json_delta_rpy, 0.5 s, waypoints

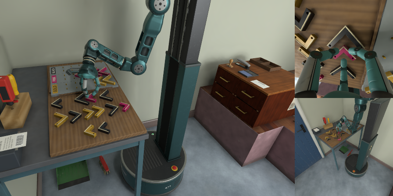R 454 23 915, 9 16 -98, -48 -86 -18, 30, tips 0 -23 153, 20 12 152, -20 12 153. Base. Camera 559 945 1487, -37 -75 -55, -91 40 6

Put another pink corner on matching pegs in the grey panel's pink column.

{"arm": {"position": {"x": 5.2, "y": 2.6, "z": -10.6}, "rotation": {"roll": -3.4, "pitch": 2.1, "yaw": 0.4}, "grip": 0.15, "thumb": {"thumb_x": 0.0, "thumb_y": 5.0, "thumb_z": 0.0}, "index": {"index_x": -4.0, "index_y": -2.0, "index_z": 0.0}, "middle": {"middle_x": 5.0, "middle_y": -3.0, "middle_z": 0.0}}}
